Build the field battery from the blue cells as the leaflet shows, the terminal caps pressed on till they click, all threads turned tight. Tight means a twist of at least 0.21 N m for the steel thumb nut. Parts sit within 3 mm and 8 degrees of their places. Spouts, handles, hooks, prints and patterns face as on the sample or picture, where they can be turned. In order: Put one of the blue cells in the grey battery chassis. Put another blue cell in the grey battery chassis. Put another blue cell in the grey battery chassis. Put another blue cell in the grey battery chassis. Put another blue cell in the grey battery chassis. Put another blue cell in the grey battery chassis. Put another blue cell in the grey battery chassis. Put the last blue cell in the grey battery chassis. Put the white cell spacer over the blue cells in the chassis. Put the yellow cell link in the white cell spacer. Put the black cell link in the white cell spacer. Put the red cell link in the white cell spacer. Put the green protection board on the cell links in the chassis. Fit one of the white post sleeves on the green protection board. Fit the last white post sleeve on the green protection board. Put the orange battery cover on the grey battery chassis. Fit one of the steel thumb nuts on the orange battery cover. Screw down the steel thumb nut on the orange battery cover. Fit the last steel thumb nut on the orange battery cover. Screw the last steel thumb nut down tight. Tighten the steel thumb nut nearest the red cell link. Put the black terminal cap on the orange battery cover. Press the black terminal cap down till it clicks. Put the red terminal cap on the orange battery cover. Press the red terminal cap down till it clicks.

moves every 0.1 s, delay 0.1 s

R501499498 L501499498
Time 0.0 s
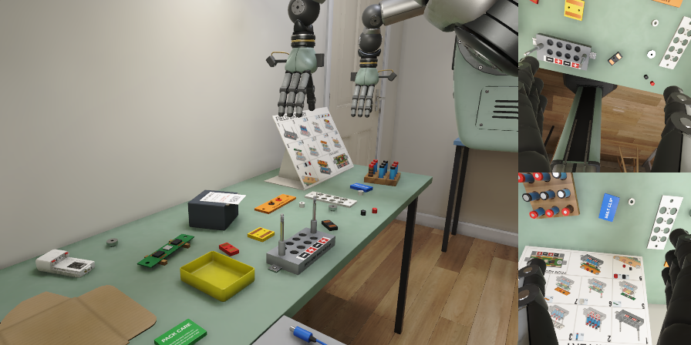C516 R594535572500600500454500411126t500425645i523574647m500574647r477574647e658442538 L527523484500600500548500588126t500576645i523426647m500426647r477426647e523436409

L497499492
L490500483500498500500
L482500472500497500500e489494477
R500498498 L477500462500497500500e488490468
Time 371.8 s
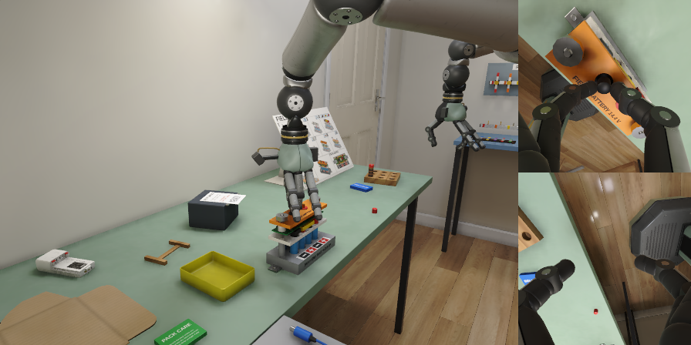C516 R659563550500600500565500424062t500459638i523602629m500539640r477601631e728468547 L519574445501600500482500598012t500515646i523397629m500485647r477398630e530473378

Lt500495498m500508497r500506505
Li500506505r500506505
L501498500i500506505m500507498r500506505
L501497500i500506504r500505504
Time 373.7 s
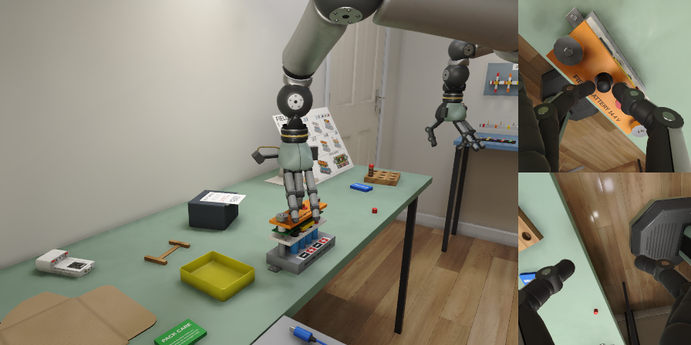C516 R659563550500600500565500424062t500459638i523602629m500539640r477601631e728468547 L519574445501600500482500598019t500518645i523409638m500481647r477411640e530473378

Li500493494
Lm500500499r500495495
L501498499i500496496r500495496
L501490499
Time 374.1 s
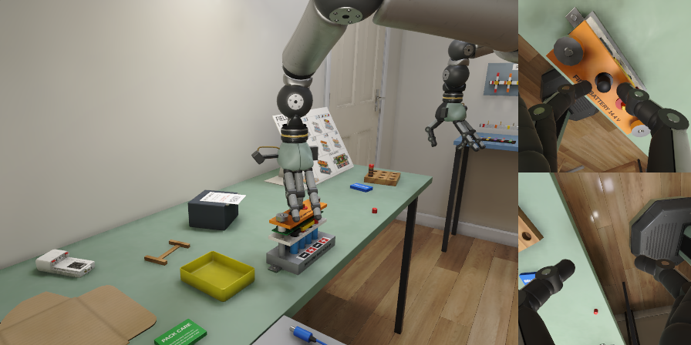C516 R659563550500600500565500424062t500459638i523602629m500539640r477601631e728468547 L519574445501600500482500598026t500522645i523402633m500479647r477402633e530473378

L502482501
L510476508r500496496
L519475517e502483516
L528487526e500488527
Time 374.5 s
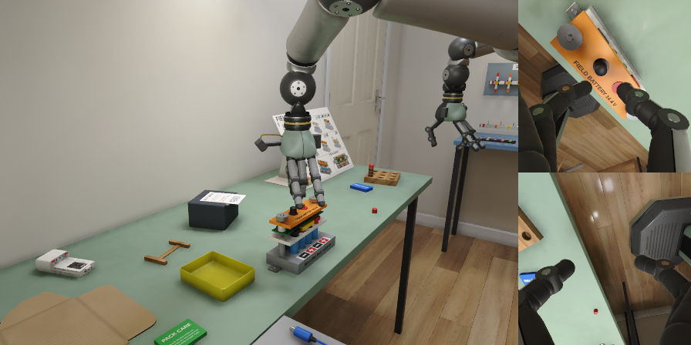C516 R659563550500600500565500424062t500459638i523602629m500539640r477601631e728468547 L522566447501600501482499598026t500523645i523403634m500479646r477400631e531470378

L533501532i500496497r500497498e499496536
L536511533e499501540
L535515533500500500500r500496496e500504541
L534517532i500496496r500498498e502506543
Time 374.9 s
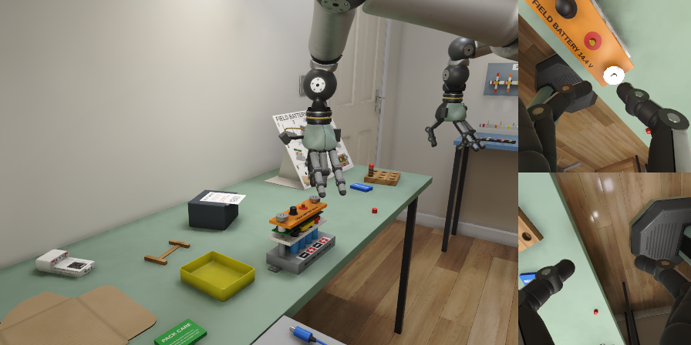C516 R659563550500600500565500424062t500459638i523602629m500539640r477601631e728468547 L535566460501600500482500598026t500523645i523402633m500479646r477399631e531467391

L534517531e505507543
L535517531i500496497
L535517533
L534516532
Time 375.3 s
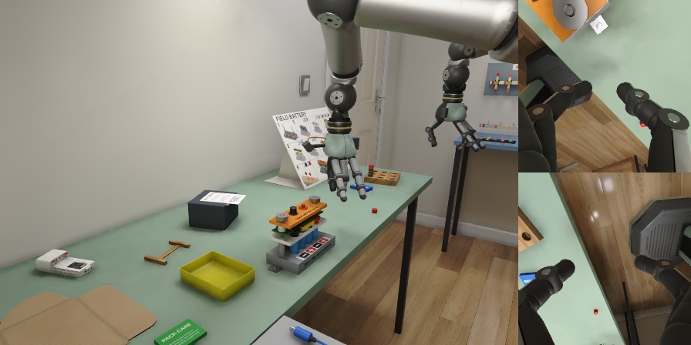C516 R659563550500600500565500424062t500459638i523602629m500539640r477601631e728468547 L552575476500600500482500598026t500523645i523400631m500479646r477397629e533470410

L534517531i500499499
L534517531
L534517532e522512545
L534516532e524511542
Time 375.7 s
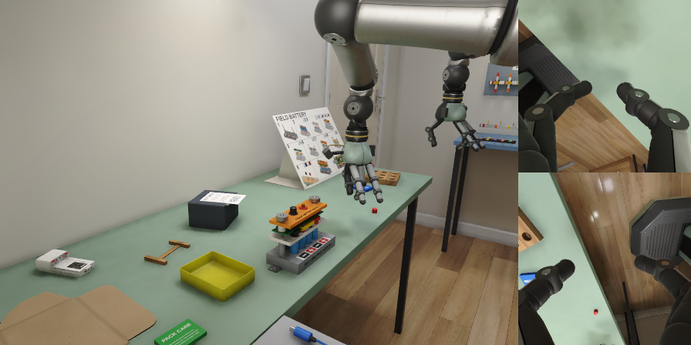C516 R659563550500600500565500424062t500459638i523602629m500539640r477601631e728468547 L567583490501600500482501598026t500523645i523398629m500479646r477397629e539476429

L534516531e524516538
L533517530e526517536
L531515529501500501500e530516535
L525513523
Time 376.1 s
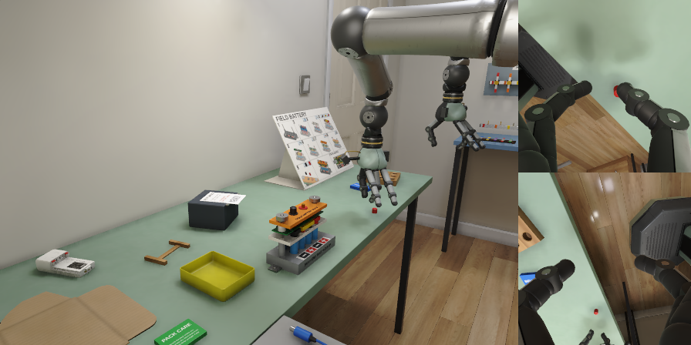C516 R659564550500600500565500424062t500459638i523602629m500539640r477601631e728467547 L582591505500600499482501598026t500523645i523398629m500479646r477397629e550481446

L519509517
L509504508
hold
hold
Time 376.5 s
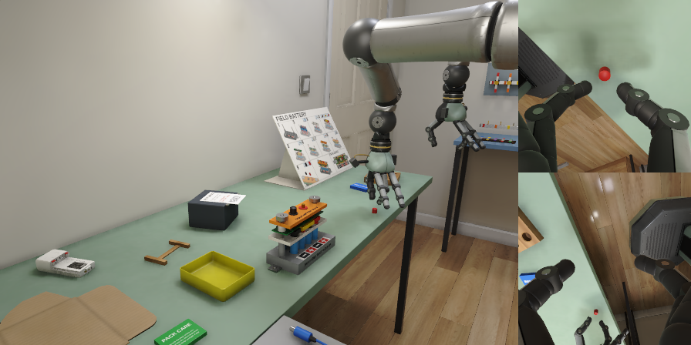C516 R659564550500600500565500424062t500459638i523602629m500539640r477601631e728467547 L589594511500600500482500598026t500523645i523398629m500479646r477397629e559486454

hold
hold
hold
hold
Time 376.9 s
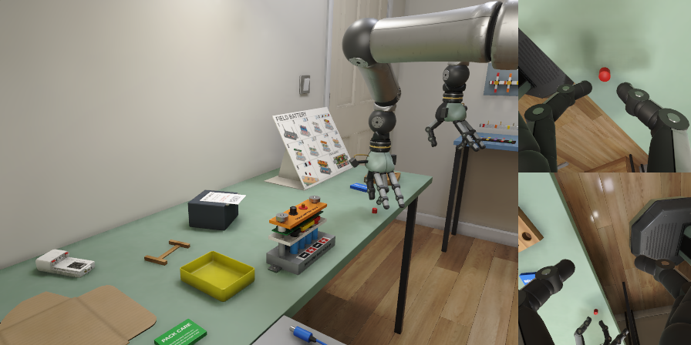C516 R659563550500600500565500424062t500459638i523602629m500539640r477601631e728467547 L589594511500600500482500598026t500523645i523398629m500479646r477397629e558486454

L499499498
hold
hold
hold
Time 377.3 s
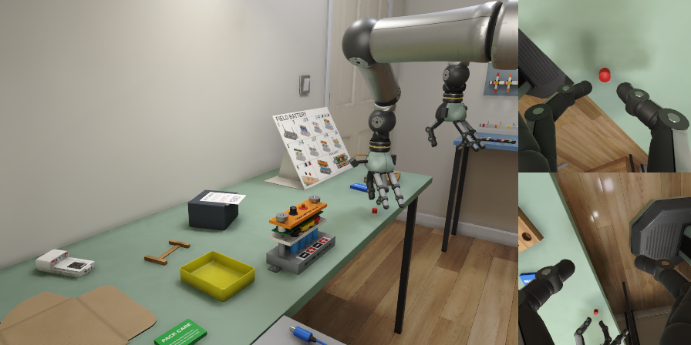C516 R659563550500600500565500424062t500459638i523602629m500539640r477601631e728467547 L589594511500600500482500598026t500523645i523398629m500479646r477397629e558486454

L500507499
L501514499
L501515499
L500513499
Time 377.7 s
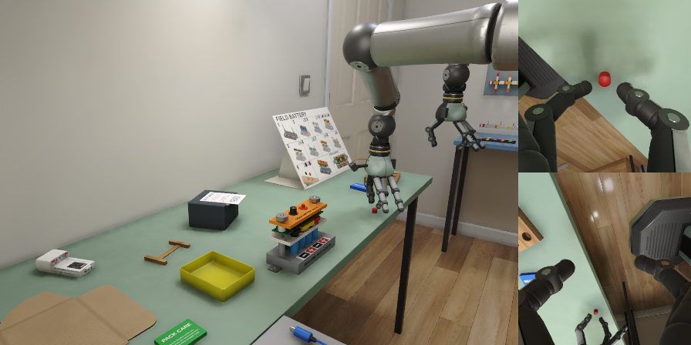C516 R659564550500600500565500424062t500459638i523602629m500539640r477601631e728467547 L589598511500600500482500598026t500523645i523398629m500479646r477397629e559488455

L500510499
L501507499
hold
hold
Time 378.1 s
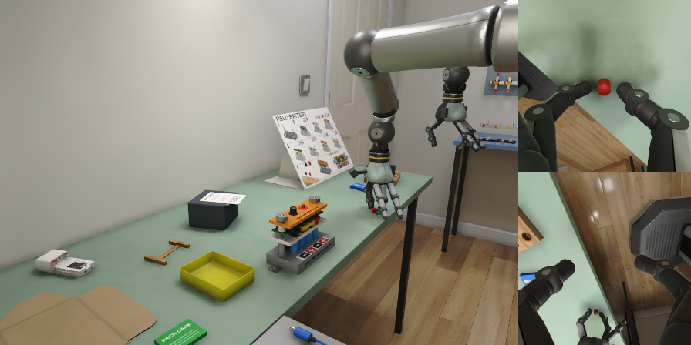C516 R659563550500600500565500424062t500459638i523602629m500539640r477601631e728467547 L589602511500600500482500598026t500523645i523398629m500479646r477397629e560491455

hold
Lt500496500m500503500
Lt500494500m500504500
Lm500504500
Lt500494500m500505500
Lt500494500m500504500
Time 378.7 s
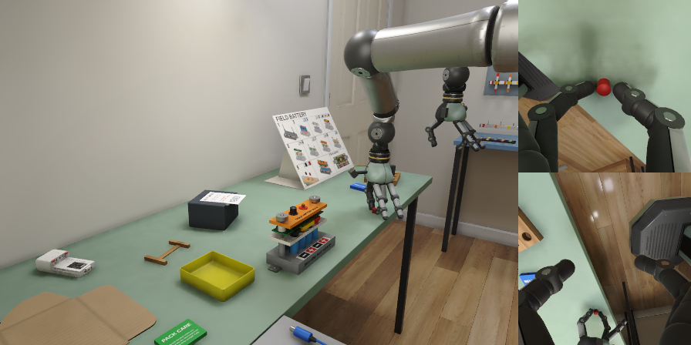C516 R659563550500600500565500424062t500459638i523602629m500539640r477601631e728467547 L589602511500600500482500598019t500518645i523398629m500482646r477397629e560491455

Lt500494500m500504500
Lt500499500m500501500
Lt500496498i500501501m500507497r500502502
Lt500493496i500505504m500513494r500506505
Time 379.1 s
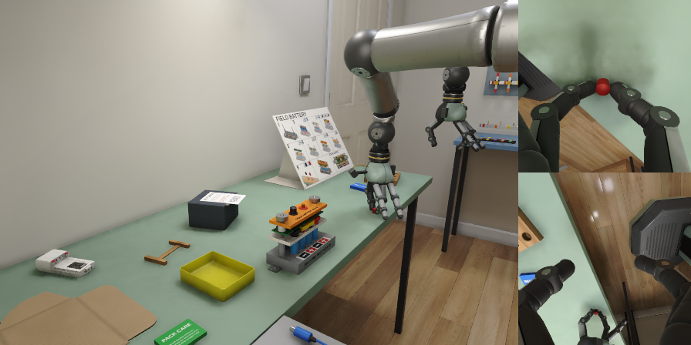C516 R659563550500600500565500424062t500459638i523602629m500539640r477601631e728467547 L589602511500600500482500598013t500514646i523398629m500484647r477397629e560491455

Lt500490495i500506505m500517493
L500495498i500506505r500506505
L500487498t500490496i500506505r500506505
L496476496i500506505r500506505
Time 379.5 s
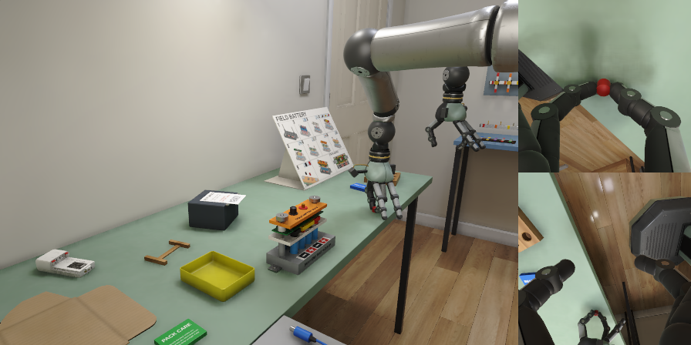C516 R659564550500600500565500424062t500459638i523602629m500539640r477601631e728467547 L589601511500600500482500598010t500513644i523403634m500486646r477403634e560491455

L491467490i500507505r500507505
L482464482i500506504r500507505
L474468474
L467474469i500504502r500504503
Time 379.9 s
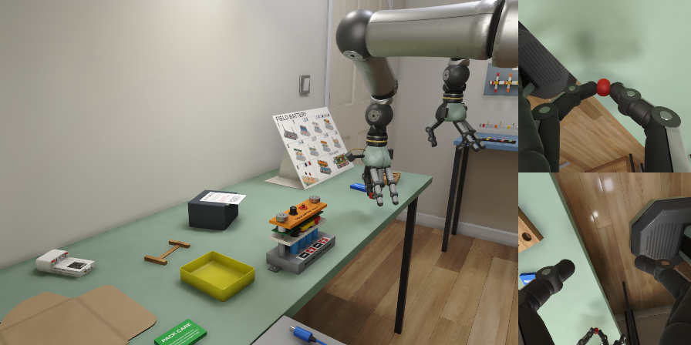C516 R659564550500600500565500424062t500459638i523602629m500539640r477601631e728467547 L583587506500600500482499598010t500513644i523411640m500486646r477410640e554482450

L464479466499500499500i500504502r500501501e476482465
L463483465e478484463
L464485465i500505502r500499499e479487460
L464485464
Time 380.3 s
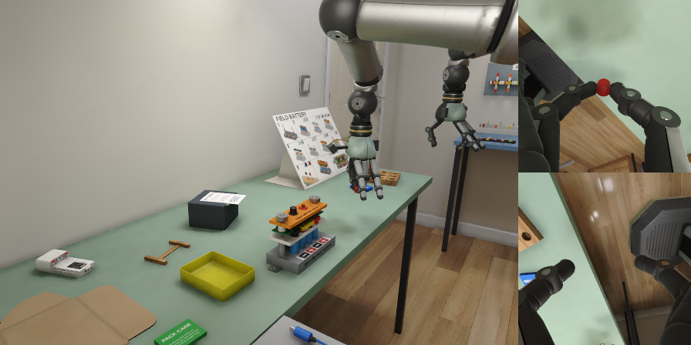C516 R659564550500600500565500424062t500459638i523602629m500539640r477601631e728468547 L567579492500600500482500598010t500513644i523415642m500486646r477413641e542474433

L464485464i500505502
L463485464i500504502
L463485464
L463485465
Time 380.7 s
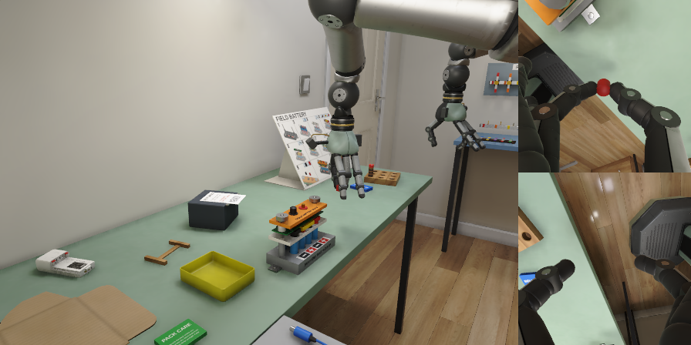C516 R659563550500600500565500424062t500459638i523602629m500539640r477601631e729468547 L551572476500600500482500598010t500513644i523421644m500486646r477416643e534470414

L463485465e495492461
L464488465e497494463
L464491465e498498464
L468498469
